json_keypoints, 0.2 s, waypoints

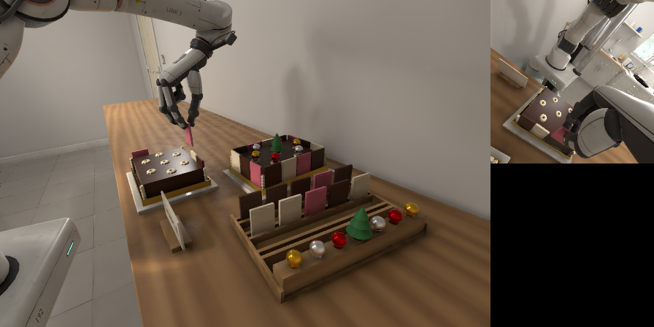R 490 298 962, -1 0 -100, -98 -19 1, 2, tips 21 53 176, 34 76 178, 9 76 178, -15 61 79, -31 60 72. Camera 438 -406 1121, 27 87 -41, 94 -33 -6
{"arm": {"points": [491.1, 298.3, 1081.5, 500.2, 300.3, 961.4, 479.0, 296.3, 961.7], "thumb": [21.4, 53.3, 176.1], "index": [34.0, 76.1, 177.8], "middle": [8.9, 76.3, 177.9], "ring": [-14.8, 61.2, 79.2], "little": [-31.3, 59.8, 72.0]}}

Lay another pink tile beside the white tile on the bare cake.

{"arm": {"points": [486.6, 297.7, 1037.4, 496.3, 299.4, 917.4, 476.7, 295.7, 917.4], "thumb": [22.3, 62.9, 173.3], "index": [33.0, 72.0, 176.5], "middle": [9.0, 72.1, 175.6], "ring": [-15.1, 61.7, 78.9], "little": [-30.2, 59.1, 72.6]}}
